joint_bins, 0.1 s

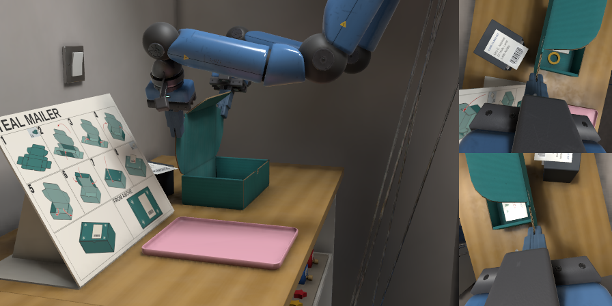R joints 0 16 88 29 -98 -81, 546 -110 185, 7 48 -87, 100 -8 4, 2. L joints 11 20 82 29 -103 -93, 557 197 185, 4 -47 -88, -100 -2 -4, 2. Torso joints 834. Camera 83 1412 401, 27 -94 -20, -96 -28 0

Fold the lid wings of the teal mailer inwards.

122 114 145 118 142 166 0 127 113 148 124 142 163 0 128
